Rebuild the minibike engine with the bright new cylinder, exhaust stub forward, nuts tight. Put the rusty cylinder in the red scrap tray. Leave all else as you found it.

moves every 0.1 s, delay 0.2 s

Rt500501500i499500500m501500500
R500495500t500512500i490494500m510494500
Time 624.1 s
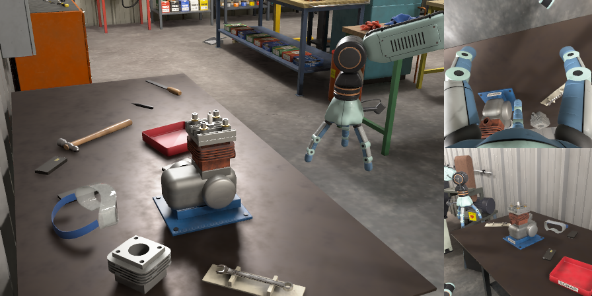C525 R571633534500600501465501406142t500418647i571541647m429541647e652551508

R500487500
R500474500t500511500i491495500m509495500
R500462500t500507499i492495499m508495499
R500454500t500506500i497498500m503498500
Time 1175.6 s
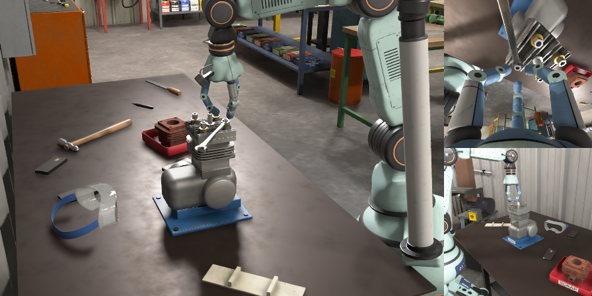C525 R500607544505599514455490589028t500478647i519511647m481511647e582539546

hold
hold
R500506500
R499511500500499500500
R499513500
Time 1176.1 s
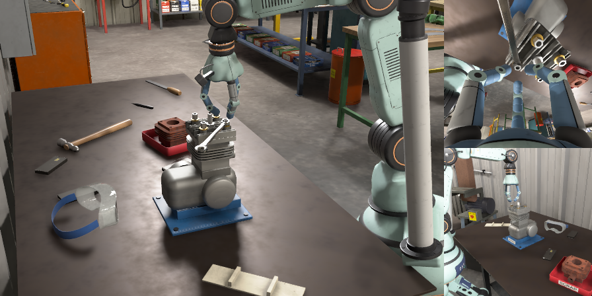C525 R500607544505599514456490589028t500478647i519511647m481511647e583539546

R500513500
R500511501
R500509501
R500506500
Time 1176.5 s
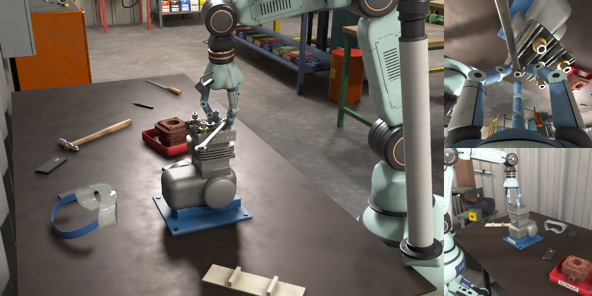C525 R500613544505599514455490589028t500478647i519511647m481511647e582539546

hold
hold
Rt500506500i495497500m504498500
hold
Rt500506500i495497500m504498500
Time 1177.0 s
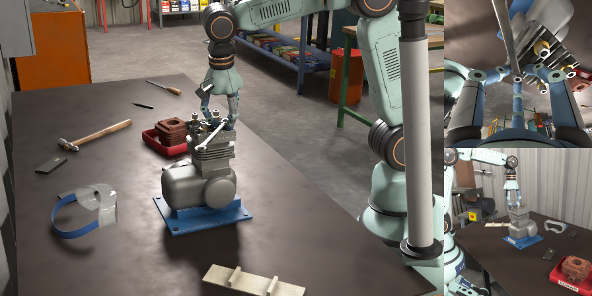C525 R500615544505599514455490589028t500478647i519511647m481511647e582539546

Rt500501499i494497499m504497500
Rt500500499i499500499m504497500
Rm504497500
Rt500506498i495497498m504498498
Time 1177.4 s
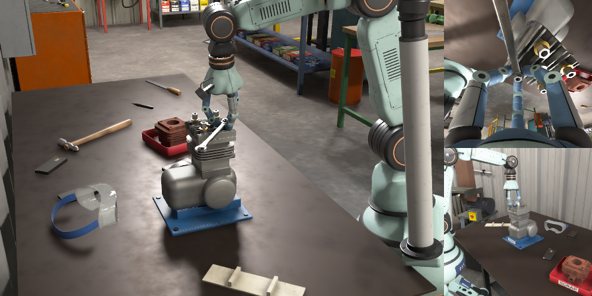C525 R500615544505599514455490589019t500481647i514508647m485508647e582539546

Rt500511496i488493495m509496495
Rt500513495i486491493m512494493
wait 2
R500499500497500501500
R500499501494500502500i487491492m512495493
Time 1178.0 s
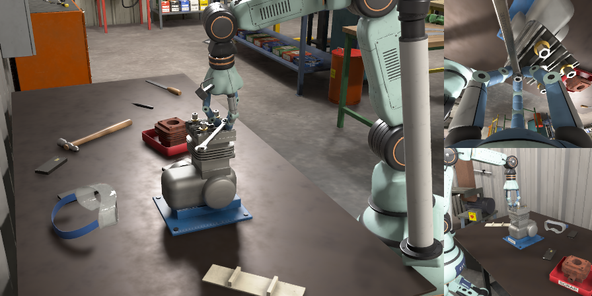C525 R500615544505599514455490589016t500483647i513508647m487507646e582539546

R500499502491500504500
R500498502489500505500
R500496501490500504500t500513494i486489491m513494493
R499495501493500503500t500515493i484488490m515493492
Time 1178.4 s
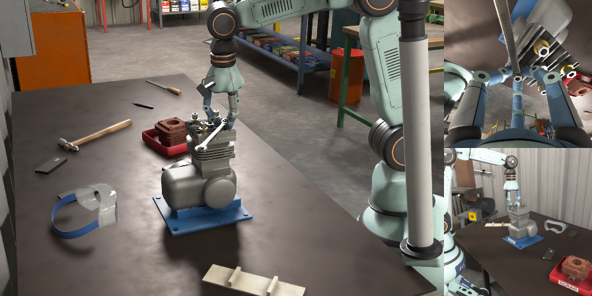C525 R500615544501600503455497589015t500483647i513508647m487507646e586538547

R499497500496500502500t500513493i486489491m513495493
Rt500515493i484488490m514494493
Rt500516492i483488489m515494492
Ri483487489
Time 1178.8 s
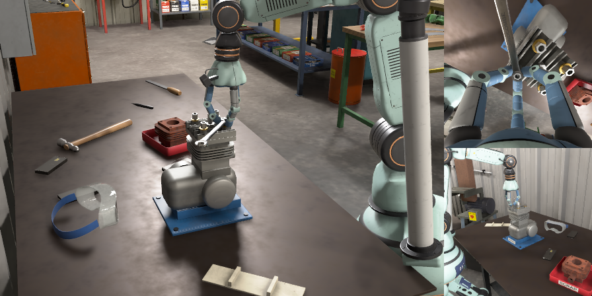C525 R500614544497600495455503589015t500483647i513508647m487506645e587538547

hold
hold
R499500499502500499500
R499501499505500498500
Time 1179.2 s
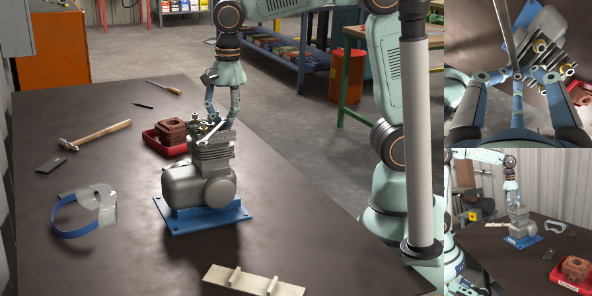C525 R500614544497600495455503589015t500483647i513507647m488506645e588538547

R498502498509500496500
R498503498512500495500
R498504498511500496500
R498503498508500497500t500512495i487491492m510495495
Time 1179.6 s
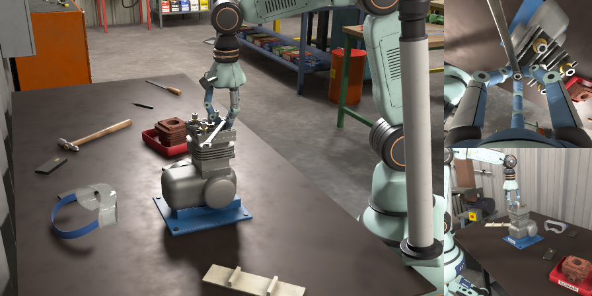C525 R500614544500600502455498589014t500483647i513507647m488507645e585538547

R498503499504501498500t500504499i495497498m504498499
Rt500499500i501501500m499500500
Rt500497500i503502500m498501500
Rt500495499i504502500m496502499
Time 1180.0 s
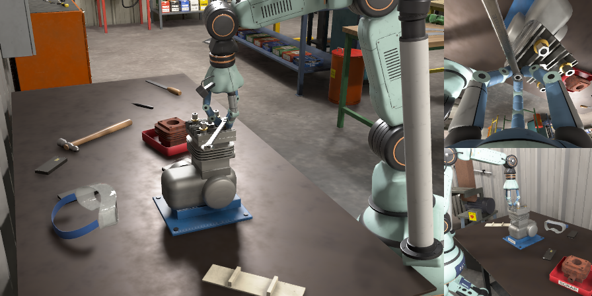C525 R500614544504599513455490589015t500483647i513507646m488507646e582539546

Rt500496500i504502500
Rt500497500
Rt500499500m499501500
Ri502501500m499501501
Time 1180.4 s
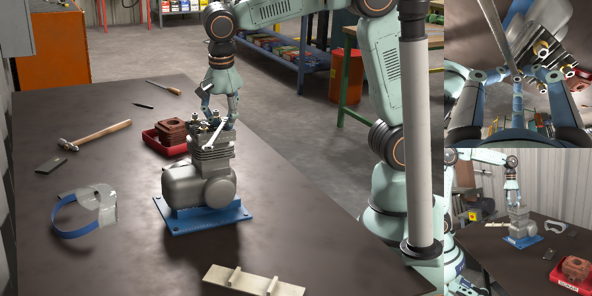C525 R499615544505599513455490589023t500479647i517509647m484509645e582539546

Ri501501500m499501501
Rm498501501
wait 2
R501493500
R501485500
R501482500
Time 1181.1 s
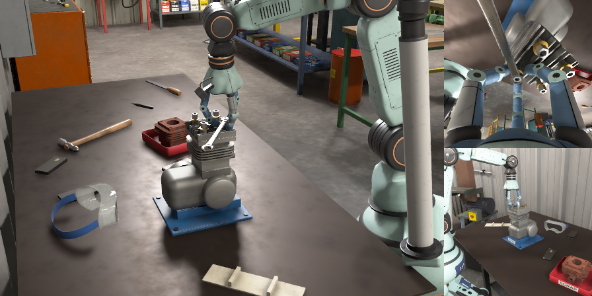C525 R499615544505599514455490589028t500478647i519511647m482510646e582539546

R501484500
R500490500
hold
hold
